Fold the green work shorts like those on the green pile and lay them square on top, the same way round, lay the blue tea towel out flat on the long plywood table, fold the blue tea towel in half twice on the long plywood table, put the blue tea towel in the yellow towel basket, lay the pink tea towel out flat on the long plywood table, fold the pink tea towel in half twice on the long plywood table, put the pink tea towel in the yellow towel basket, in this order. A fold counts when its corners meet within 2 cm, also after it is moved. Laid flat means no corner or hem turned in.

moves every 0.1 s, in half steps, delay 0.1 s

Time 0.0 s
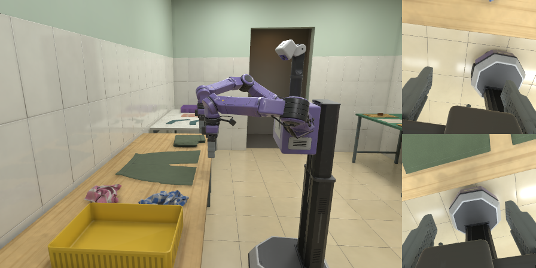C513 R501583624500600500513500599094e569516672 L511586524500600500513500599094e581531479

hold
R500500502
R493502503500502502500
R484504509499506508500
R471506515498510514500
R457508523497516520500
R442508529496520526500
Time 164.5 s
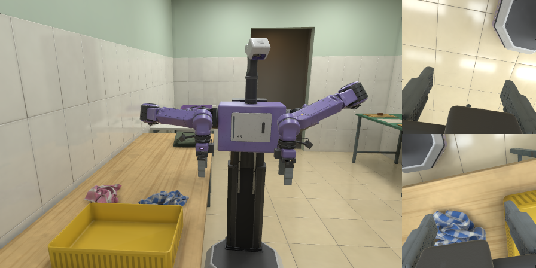C513 R500600505500600500491500400092e436546561 L582603490500600499509501600092e656521521

B504500499
B501500495
B499500487
B500500476
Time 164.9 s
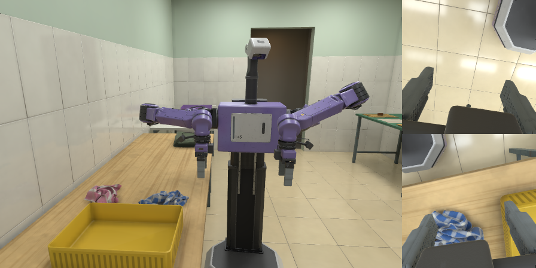C513 R499600504500600500490500401092e436546559 L581602489500600499510501600092e655521518

R498500502 L496500499 B500500466
B500500458
R496500501 B500500451
B500500444
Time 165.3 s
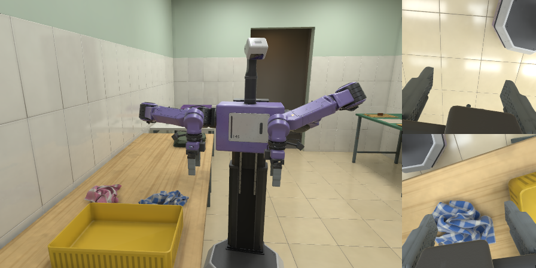C513 R488600513500600500478500403092e432546576 L567602488500600499522501598092e644521507

B500500437
B500500431
B500500426
L498500502 B500500422
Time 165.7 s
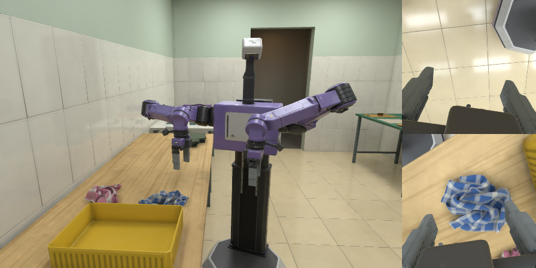C513 R472600530500600500459500409092e430546603 L545602489500600499541501591092e625521493

R500500502 B500500419
B500500416
B500500415
B500500416
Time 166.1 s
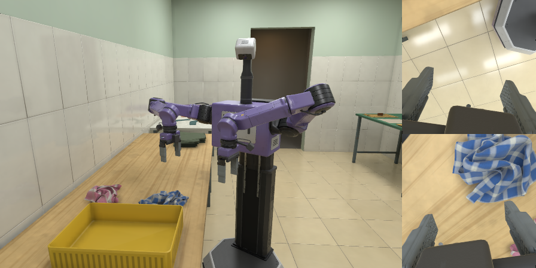C513 R460600551500600500440500420092e433546627 L522602496500600499559501581092e605521484

B500500418
B500500419
B500500422
B500500427
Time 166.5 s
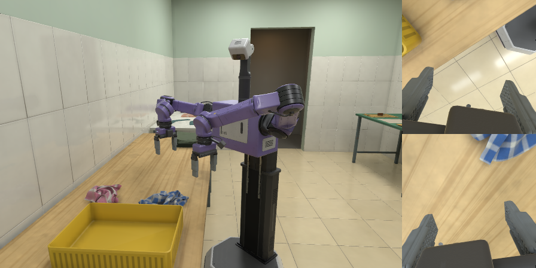C513 R452600578500600500423500436092e444546658 L499602509499600499577501564092e576521478

B500500433
B500500439
B500500445
B500500453
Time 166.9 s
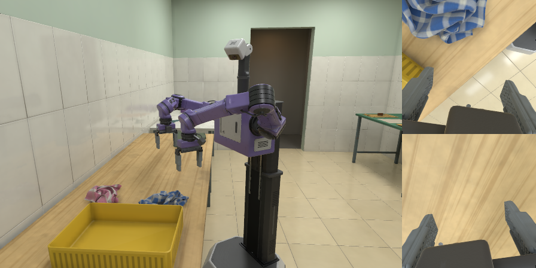C513 R450600600500600500412500452092e459546681 L483602524499600499588501548092e551521478

R500500498 L500498498 B500500461
B500500470
L503500496 B500500479
B500500488
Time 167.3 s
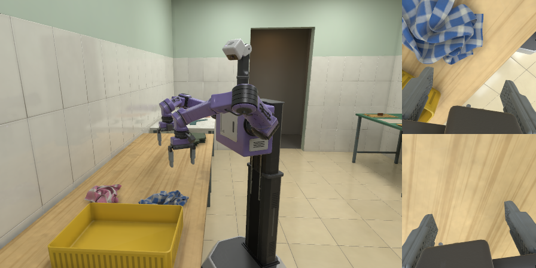C513 R451600613500600500407500462092e470546693 L476602533499600499592501538092e537521481

R501498496
hold
hold
R500500500
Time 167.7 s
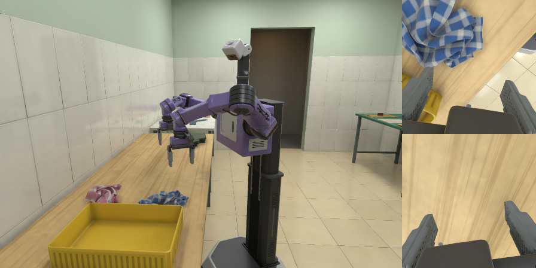C513 R451600614500600500407500464092e472546695 L475602534499600499593501537092e535521481

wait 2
R501500496500502500500 L498500500
R501500492500506500500 L494500497500502500500
R502500486500510500500 L489500496498504500500
R503500480500516500496 L481500495498506500496
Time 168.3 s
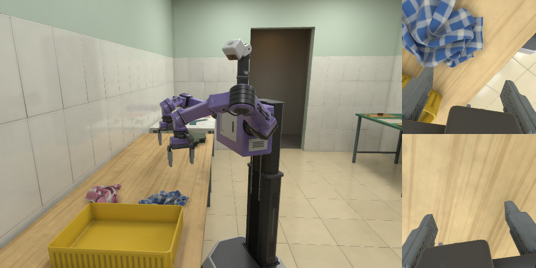C513 R451600613500600500407500464092e471545695 L475602534499600499593501537092e535521481

R503500472500524500500 L471500491498508500500
R504502464500530500495 L463502490498510498495
R506504454500538500500 L458504487496514497500
R507506448500544500495 L452506484496516497495
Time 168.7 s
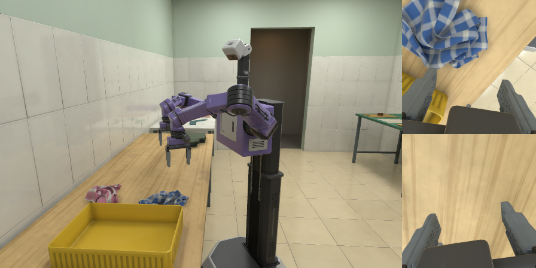C513 R452600609500600500403500477083e468543690 L470602533500600498595501532083e531522483

R508508442500548500500 L448508481496518499500
R508512442500550500495e475484447 L446508481496518499495
R506514442500552500500e475488445 L446512481494518499500
R506516442500552500495 L447512479494518497495
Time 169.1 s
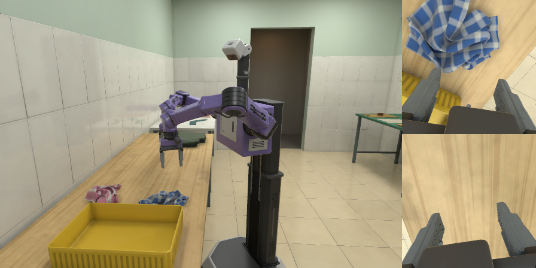C513 R452601601500600500400500499073e465540684 L463604530501600497597500524073e528524485

R506518444500552500500 L448514481494518497500e465528514
R506520444498552500495 L449516479496518497495
R503520446498552502500 L451518479496518499500
R503522446500552502495 L453520478496518499495
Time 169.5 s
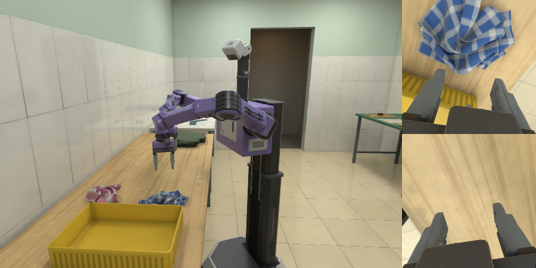C513 R453604592500600501404500527063e462538675 L455606527502600494599499515063e522527487

R503524448500552500500e486494441 L455520480494520499500
R503526448500552500495 L455522480494520499495
R501528449498552500500 L457524480494520499500
R501530449498552500495 L459524479494518499495
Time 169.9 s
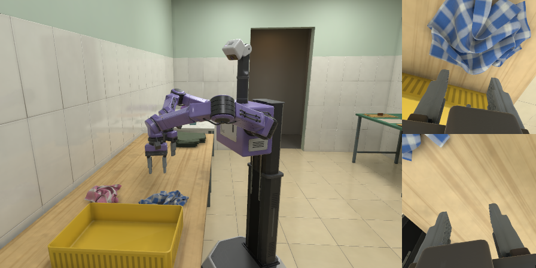C513 R454607584500600501415500553053e460537666 L448609524502600491600498505053e517531490

R500530451500552500500 L461526479496518497500
R500530451500552500495e493500446 L461526479496518497495
R498532453500552500500e495502448 L463528479496518497500
R498534453498552502497e495508448 L463530479494518499497
